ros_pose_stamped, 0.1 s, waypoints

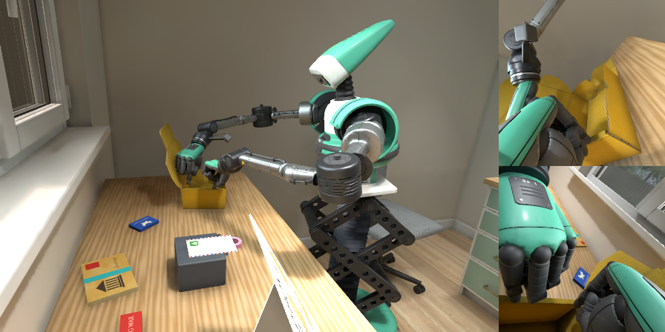R 609 88 102, 10 22 -97, 40 88 24, 0, tips 21 44 80, 16 52 126, 6 44 75, -10 40 66, -25 38 60. L 519 100 88, 34 -21 -92, -31 90 -31, 0, tips 21 -44 80, 17 -47 124, 6 -43 74, -10 -40 67, -22 -38 60. Base. Camera 413 1108 495, -1 -95 -31, -100 0 5
right_pose: {position: {x: 0.6087, y: 0.0880, z: 0.1019}, orientation: {x: 0.208, y: 0.971, z: 0.120, w: 0.024}}
right_gripper: {position: 0.0000}
right_thumb: {thumb_x: 0.0209, thumb_y: 0.0443, thumb_z: 0.0803}
right_index: {index_x: 0.0165, index_y: 0.0519, index_z: 0.1257}
right_middle: {middle_x: 0.0058, middle_y: 0.0438, middle_z: 0.0747}
right_ring: {ring_x: -0.0102, ring_y: 0.0399, ring_z: 0.0663}
right_little: {little_x: -0.0246, little_y: 0.0383, little_z: 0.0601}
left_pose: {position: {x: 0.5194, y: 0.0999, z: 0.0884}, orientation: {x: -0.183, y: 0.962, z: -0.135, w: 0.149}}
left_gripper: {position: 0.0000}
left_thumb: {thumb_x: 0.0209, thumb_y: -0.0438, thumb_z: 0.0804}
left_index: {index_x: 0.0173, index_y: -0.0475, index_z: 0.1243}
left_middle: {middle_x: 0.0059, middle_y: -0.0433, middle_z: 0.0742}
left_ring: {ring_x: -0.0100, ring_y: -0.0403, ring_z: 0.0665}
left_little: {little_x: -0.0219, little_y: -0.0384, little_z: 0.0597}
base: {forward: 0.0000, left: 0.0000, turn_left: 0.000}

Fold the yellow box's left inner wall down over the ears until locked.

right_pose: {position: {x: 0.6007, y: 0.0440, z: 0.1339}, orientation: {x: 0.231, y: 0.965, z: 0.118, w: 0.026}}
right_thumb: {thumb_x: 0.0219, thumb_y: 0.0446, thumb_z: 0.0808}
right_index: {index_x: 0.0166, index_y: 0.0485, index_z: 0.1246}
right_middle: {middle_x: 0.0058, middle_y: 0.0438, middle_z: 0.0746}
right_ring: {ring_x: -0.0104, ring_y: 0.0398, ring_z: 0.0671}
right_little: {little_x: -0.0247, little_y: 0.0374, little_z: 0.0605}
left_pose: {position: {x: 0.5214, y: 0.0999, z: 0.0884}, orientation: {x: -0.185, y: 0.963, z: -0.131, w: 0.146}}
left_thumb: {thumb_x: 0.0215, thumb_y: -0.0446, thumb_z: 0.0814}
left_index: {index_x: 0.0170, index_y: -0.0480, index_z: 0.1238}
left_middle: {middle_x: 0.0057, middle_y: -0.0437, middle_z: 0.0742}
left_ring: {ring_x: -0.0102, ring_y: -0.0402, ring_z: 0.0679}
left_little: {little_x: -0.0218, little_y: -0.0385, little_z: 0.0597}
base: {forward: 0.0006, left: 0.0002, turn_left: 0.000}
